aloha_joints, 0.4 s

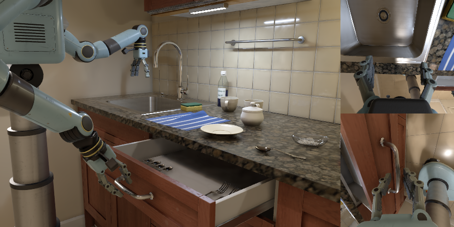R joints -57 35 117 -2 -27 -54, 163 -376 48, 54 -1 -84, -84 -1 -54, 32. L joints 53 0 62 0 -114 0, 614 241 306, 0 0 -100, 0 -100 0, 104. Torso joints 582. Camera -213 -1089 418, 60 78 -19, 79 -61 0
[0.924, 0.000, 1.077, 0.000, -1.995, 0.000, 1.00, -1.000, 0.613, 2.037, -0.032, -0.468, -0.934, 0.31, 0.582]

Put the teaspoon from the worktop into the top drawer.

[0.925, -0.001, 1.077, -0.001, -1.995, 0.001, 1.00, -1.017, 0.642, 2.319, -0.152, -0.965, -0.876, 0.42, 0.582]
